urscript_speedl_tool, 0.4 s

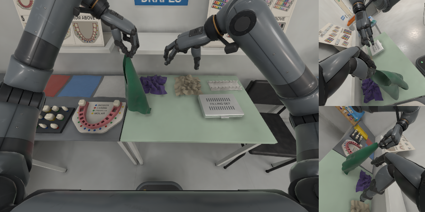R 85 253 407, -5 97 25, -97 -11 23, 96, tips 17 -13 122, 29 103 125, 6 107 125, -13 40 66. L -118 230 438, 0 100 -1, -99 -1 -11, 0, tips 16 -43 122, 24 -54 124, 6 -51 123, -14 -43 57. Base. Head 0 52. Camera 1420, 0 79 61, 100 0 0

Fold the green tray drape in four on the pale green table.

speedl(in_tool([0.000, 0.000, 0.000, 0.00, 0.00, 0.00]), a=5) # right
rq_move(0) # right
set_thumb([0.000, 0.000, 0.000]) # right
set_index([0.000, 0.000, 0.000]) # right
set_middle([0.000, 0.000, 0.000]) # right
set_ring([0.000, 0.000, 0.000]) # right
speedl(in_tool([0.000, 0.000, 0.000, 0.00, 0.00, 0.00]), a=5) # left
rq_move(255) # left
set_thumb([0.000, 0.000, 0.000]) # left
set_index([0.000, 0.000, 0.000]) # left
set_middle([0.000, 0.000, 0.000]) # left
set_ring([0.000, 0.000, 0.000]) # left
set_base([0.000, 0.000, 0.000])
set_head([0.00, 0.00])
